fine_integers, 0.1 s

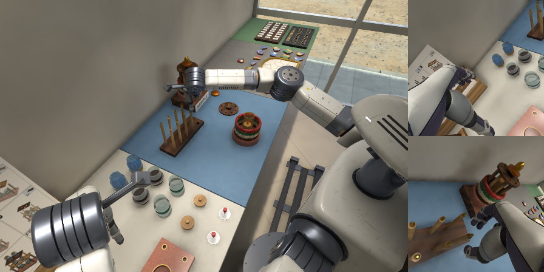R 724 -26 177, 0 0 -100, 86 -50 0, 41, tips 15 17 125, 23 74 126, 7 74 126, -10 41 66, -21 39 60. L 411 471 329, 0 0 -100, -100 0 0, 96, tips 15 12 123, 21 -106 124, 4 -106 125, -13 -107 122, -28 -104 102. Base. Camera 122 426 792, 51 -44 -74, -68 -73 -3
72411,-2621,17695,-27214,-15665,4,4144,1505,1726,12469,2343,7363,12567,659,7377,12553,-958,4070,6572,-2098,3933,5963,41109,47070,32937,-22210,22217,1,9600,1500,1196,12309,2111,-10565,12424,396,-10618,12530,-1256,-10691,12154,-2816,-10436,10223,0,0,0

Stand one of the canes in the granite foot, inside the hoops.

72410,-2621,16759,-27212,-15675,7,3236,1505,2178,12469,2344,6766,12567,659,6765,12553,-961,4072,6490,-2077,3935,5974,41109,47074,32936,-22206,22218,5,9600,1500,1196,12309,2111,-10564,12424,396,-10618,12530,-1256,-10691,12154,-2815,-10436,10223,-3,10,-1
